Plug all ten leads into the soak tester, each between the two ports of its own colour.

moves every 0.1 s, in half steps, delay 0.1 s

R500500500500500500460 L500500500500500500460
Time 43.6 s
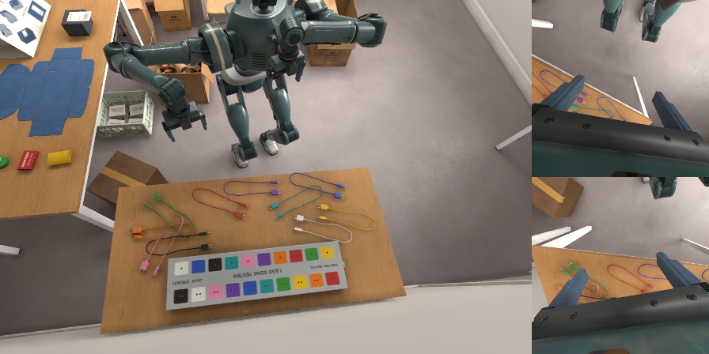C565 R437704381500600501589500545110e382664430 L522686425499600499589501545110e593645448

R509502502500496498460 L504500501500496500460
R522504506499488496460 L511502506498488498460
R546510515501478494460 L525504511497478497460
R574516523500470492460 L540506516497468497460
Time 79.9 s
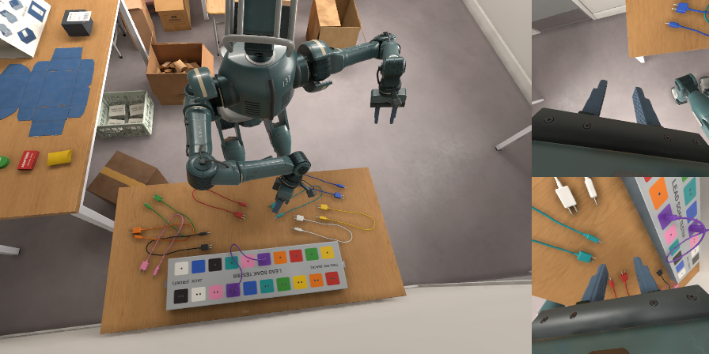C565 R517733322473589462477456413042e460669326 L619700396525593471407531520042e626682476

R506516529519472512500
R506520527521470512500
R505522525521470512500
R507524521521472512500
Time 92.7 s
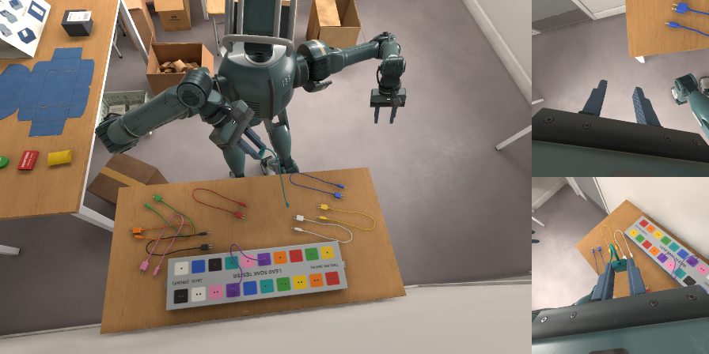C565 R501646329564572473457504410021e406651343 L619699396525593471407531520042e626682476

R520582440501528506500
R515580437501528506500e514512487
R510580434501528504500e512514487
R506578433498528502500e513518485
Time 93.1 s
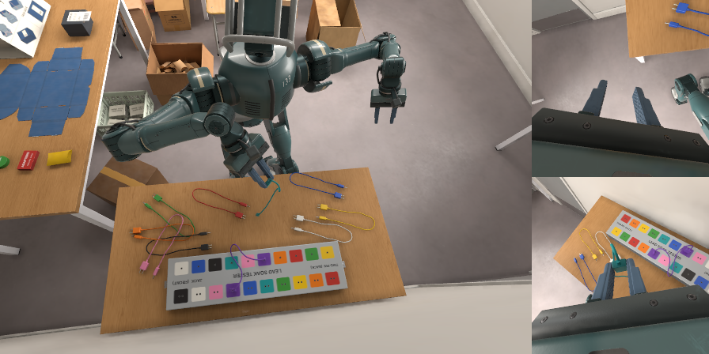C565 R506665317553576463440503420021e410654340 L620700396525593471407531520042e626682476

R504580434498528502500e515518484
R504578432498528502500e519524482
R501576430497528503500e521524481
R499578431496528501500
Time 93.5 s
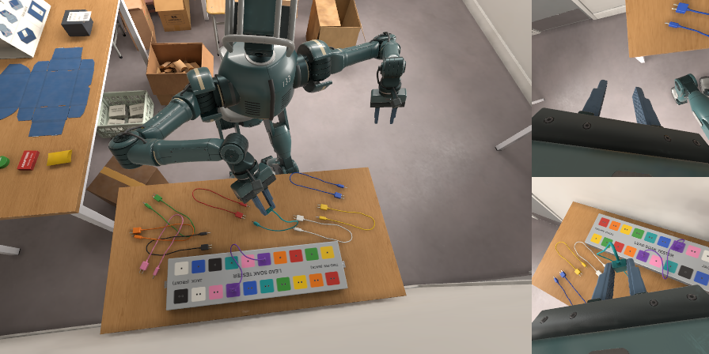C565 R508685301541577451423501437021e413659336 L619700396525593471407531520042e626682476

R499576431496528499500
R499576431494528499500
R501576430494526499500
R501576430493526497500
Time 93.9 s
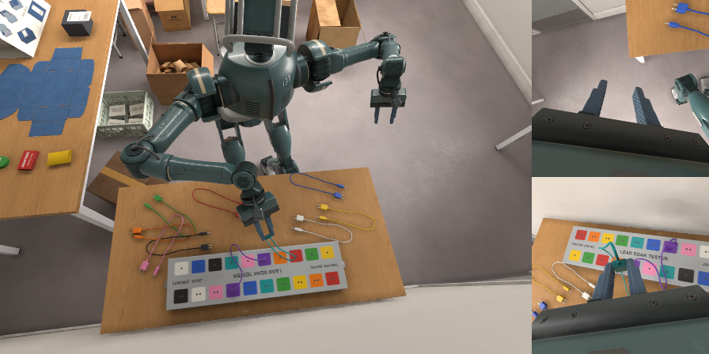C565 R508702285529576442411499454021e419665332 L619699396525593471407531520042e626682476

R500578433491528496500e535534482
R500580434491526496500e541534483
R502584442489526496500e542538485
R500588451489526496500
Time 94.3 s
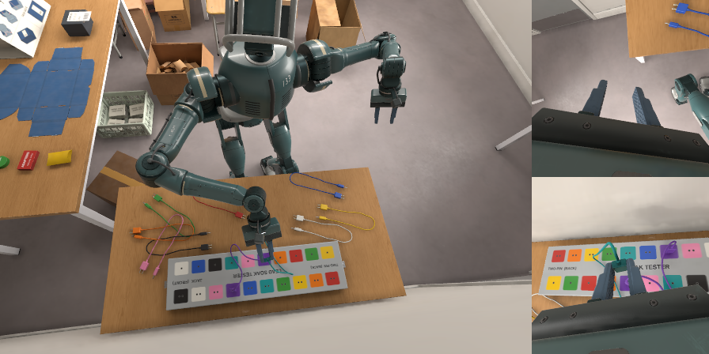C565 R508719271518572433404499473021e427672328 L619699396525593471407531520042e626681476

R501580465491520496500
R500570480493514497500
R500550490
R501530496
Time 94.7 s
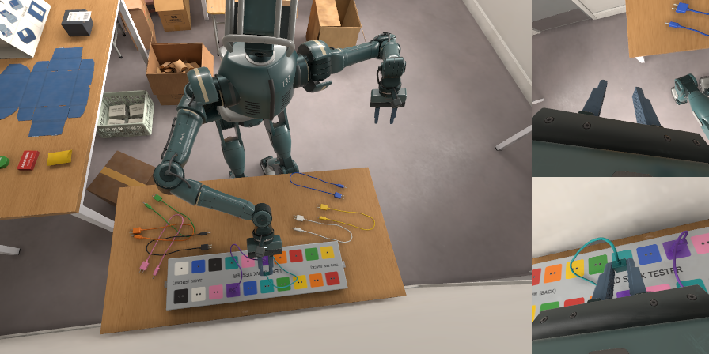C565 R508737263508567426401500488021e434682326 L619700396525593471407531520042e626681476

R502514498
hold
hold
hold
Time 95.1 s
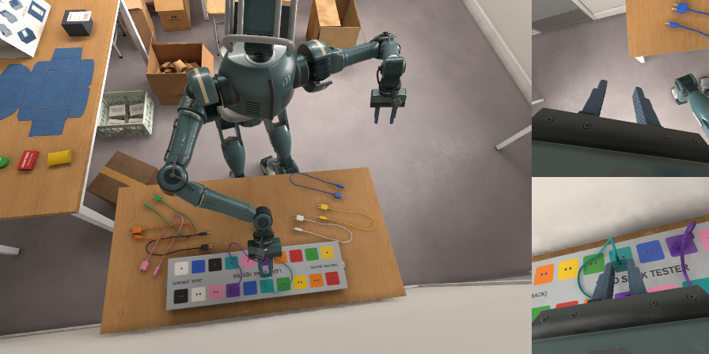C565 R508741262508566426401500489021e435684326 L619699396525593471407531520042e626681476

R502500483504500499500
R505500468506500501500
R505502464
R503504469502500500500
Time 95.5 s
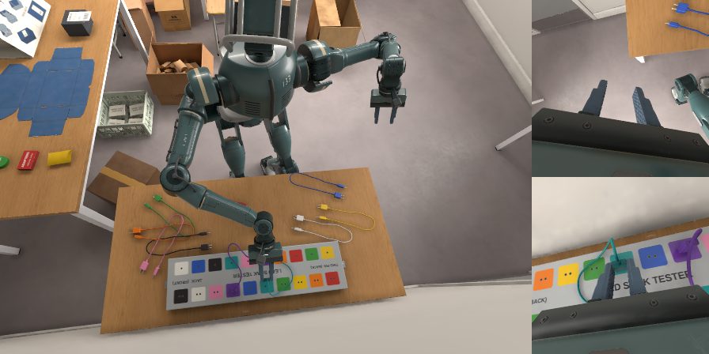C565 R509741258508568428401500489021e437684326 L619700396525593471407531520042e626681476

R504506479
R502508489
R500510498
R500510500
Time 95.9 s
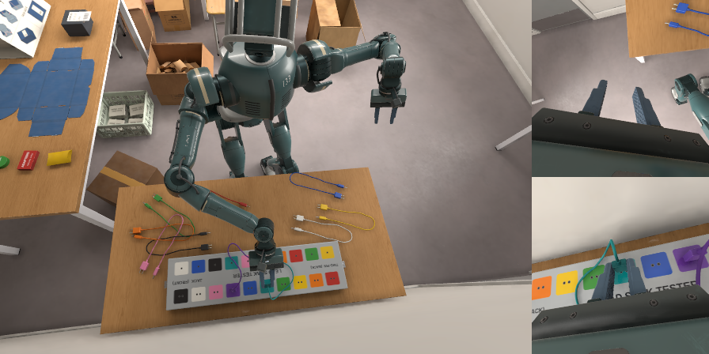C565 R510742254508569428401500489021e440685325 L620700396525593471407531520042e626681476

R500510500
R500514500
R500520500e508504498
R500526500
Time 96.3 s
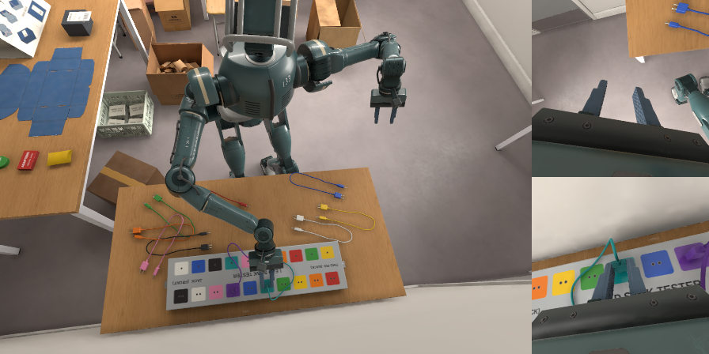C565 R509745253508569428401500489021e440686326 L619699396525593471407531520042e626681476

R500522500
hold
hold
R500530500
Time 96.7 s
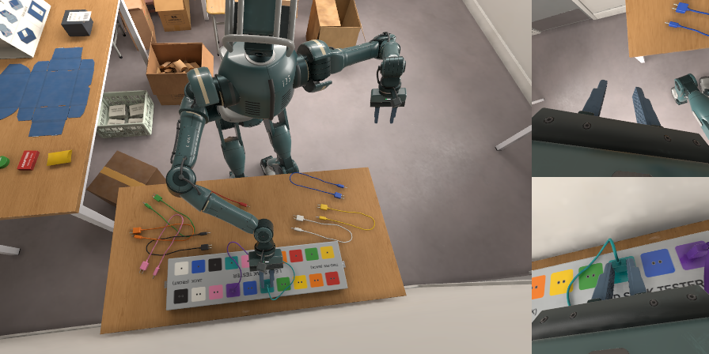C565 R509746254508568427401500489021e441687325 L619699396525592471407531520042e626682476

R500540500
R500544500
R500542500502500502500
hold
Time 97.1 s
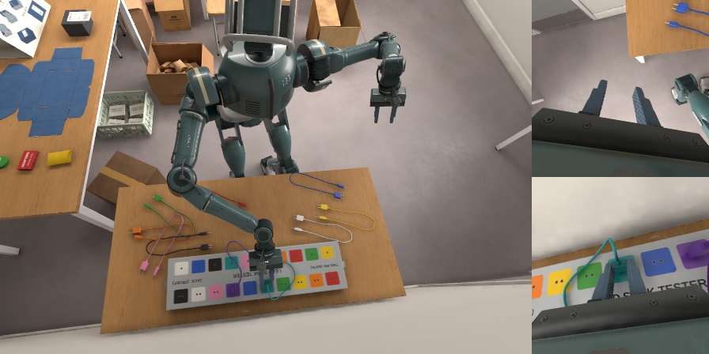C565 R509747254508567427401500489021e441688326 L619699396525592471407531520042e626682476

R500540500
R500526500
R500510500
R500504500
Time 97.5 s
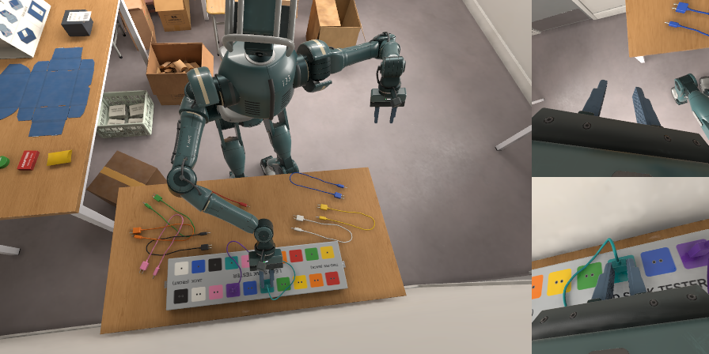C565 R509747254508567426401500489021e441688326 L619700396525592471407531520042e626682476

R500498500
hold
hold
hold
R500520500
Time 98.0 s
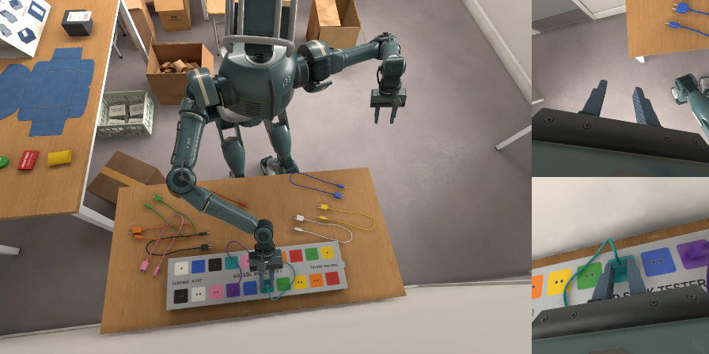C565 R509747253508569428401500489021e441687326 L620699396525593471407531520042e626682476

R500538500
R500548500
R500554500
R500556500
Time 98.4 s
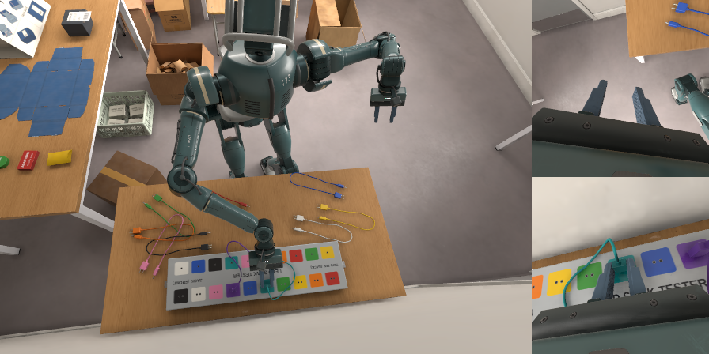C565 R509747254508567426401500489021e441689326 L619699397525592471407531520042e626682476

R500552500
R500532500
R500512500e500492500
R500504500e503488497
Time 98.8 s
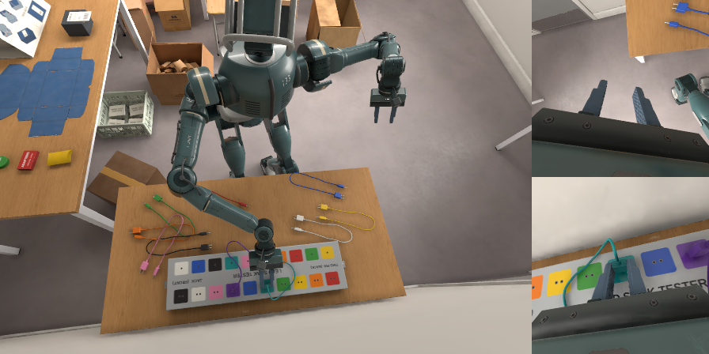C565 R509747253508567426401500489021e441689326 L619700396525592471407531520042e626682476

R500498500
hold
hold
hold
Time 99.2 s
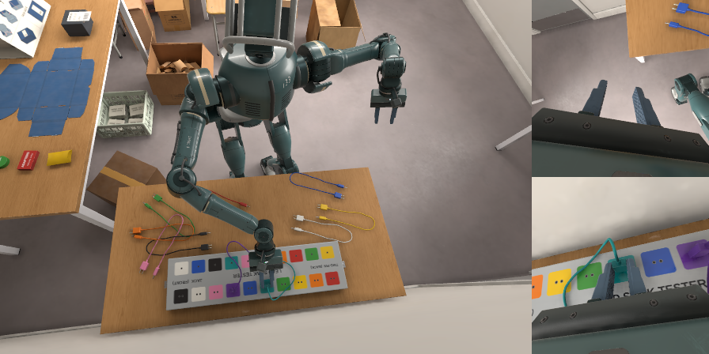C565 R509747253508568427401500489021e441687325 L620699396525593471407531520042e626682476

hold
R500498502502500500514
hold
hold
R500502500
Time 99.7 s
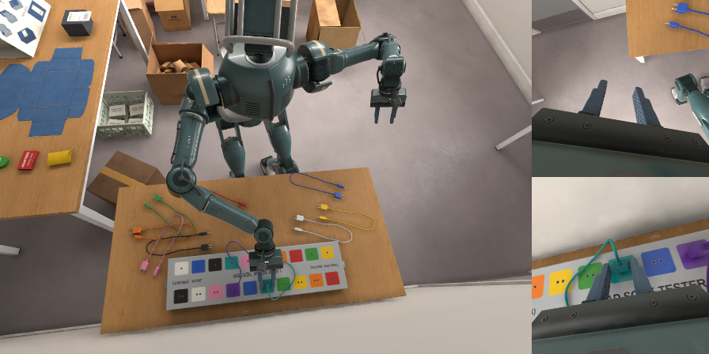C565 R509747254508569428401500489032e441687325 L619699396525593471407531520042e626682476

R500500502
R500492510
R496478521500500500497
R495458542506498501500
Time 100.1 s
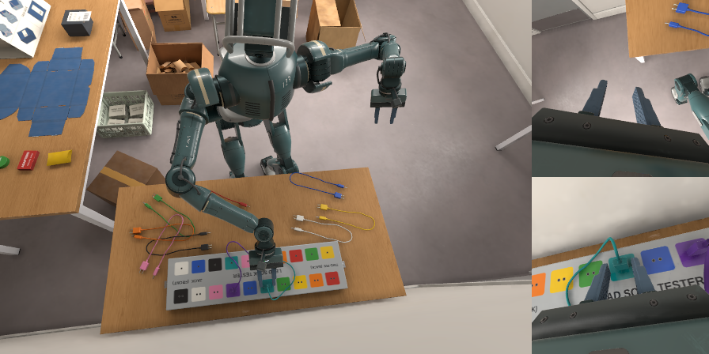C565 R509745255508569428401500489035e440686325 L620700396525593471407531520042e626682476

R491440563515494501500
R490436578523490503500
R488442585529488502500
R481458594533488501500e454464512
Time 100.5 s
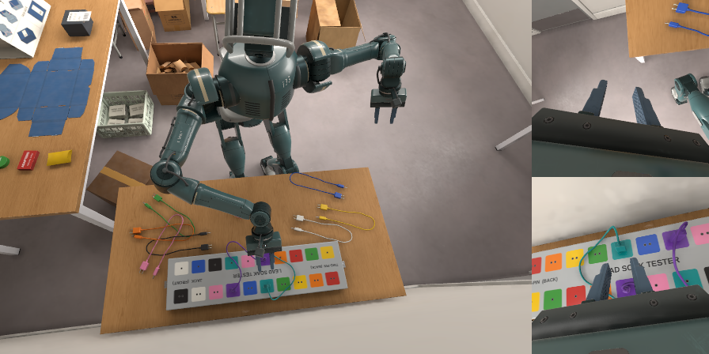C565 R508733269511577438401501484032e432679326 L619699396525593471407531520042e626682476

R476476599535486501500e452472514 Le500496502
R473494602535486501500
R471514602535486501500
R474530598535484499500
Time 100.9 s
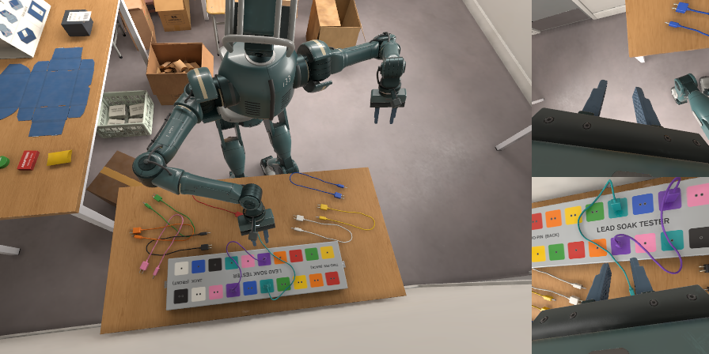C565 R502729291516590459403506475032e422674330 L620700396525593471407531520042e626682476

R476550587534484497500
R484566559534484497500
R491572533532484497500
R497558513526488496500
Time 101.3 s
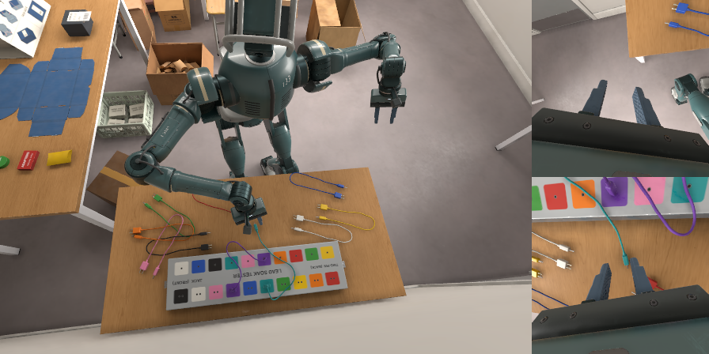C565 R498740306521597485407515466032e414678333 L619699396525593471407531520042e626682476

R499536504518492498500e505510497
R500516502510496498500 Le500500500
hold
hold
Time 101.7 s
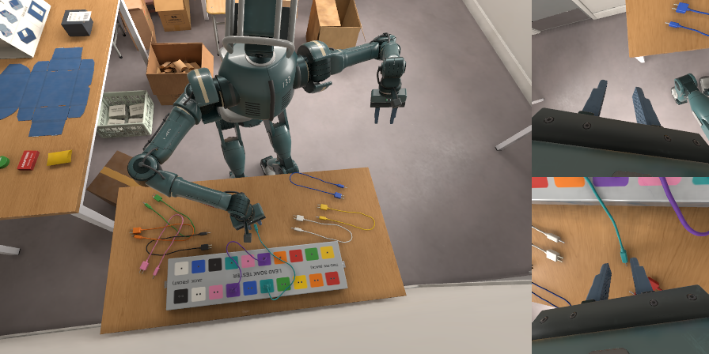C565 R498746307523597497409521463032e415681333 L620700396525593472407531520042e626682476

hold
R500508500507500505500
R502516502515498511500
R505526503522498518500
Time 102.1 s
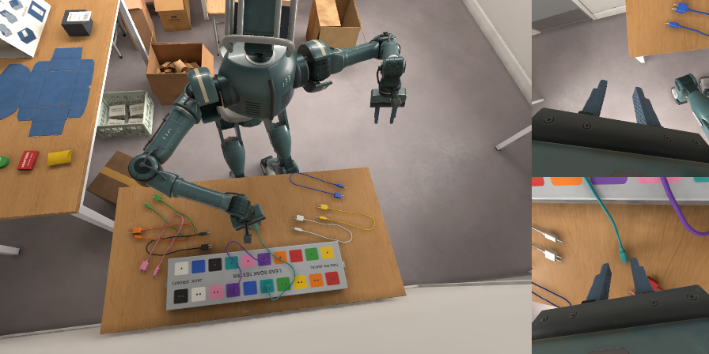C565 R498748308521598501409520464032e415681332 L619699396525593471407531520042e626682476

R503532503527498521500
R503534503529498522500
R503534503529498522500
R502530502522498518500
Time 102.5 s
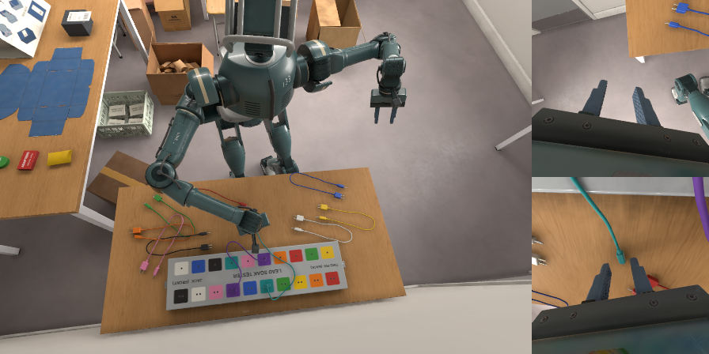C565 R498753308508598518407514466032e427684328 L619699396525593471407531520042e626682476

R500522500515498513500
R500514500508500507500
R500508500
R500504500500500500500
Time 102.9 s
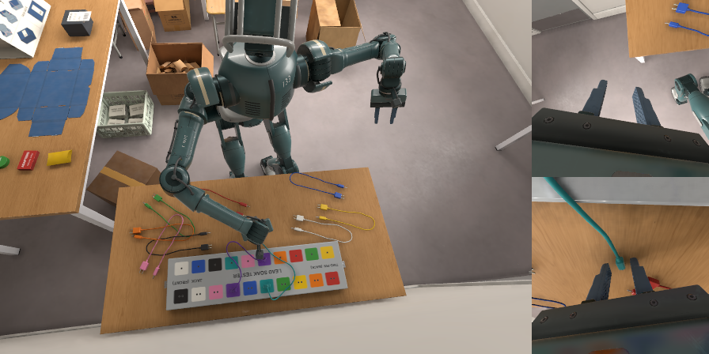C565 R499759308498595531406509466032e436687326 L620700396525593471407531520042e626682476

hold
hold
R500500500500500500468
hold
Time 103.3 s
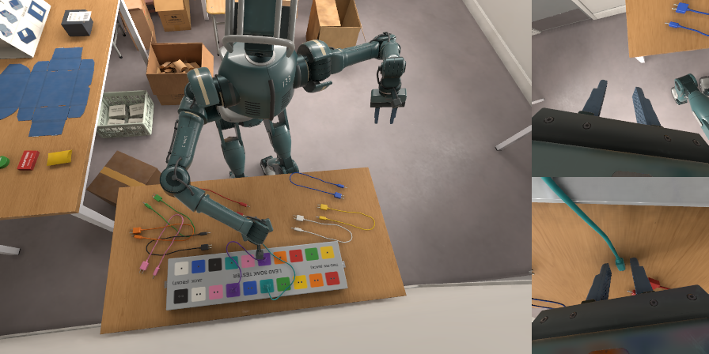C565 R499759308498595531406509466032e436687326 L619700396525593471407531520042e626682476

hold
hold
hold
hold
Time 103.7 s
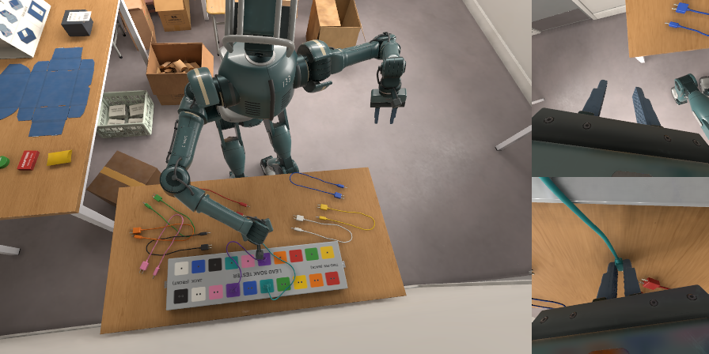C565 R499759308498595531406509466011e436687326 L619700396525593471407531520042e626682476

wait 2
R500492500
R500484500498500498500
R500470498491500496500
R497460497485500495500
R492456491476500491500
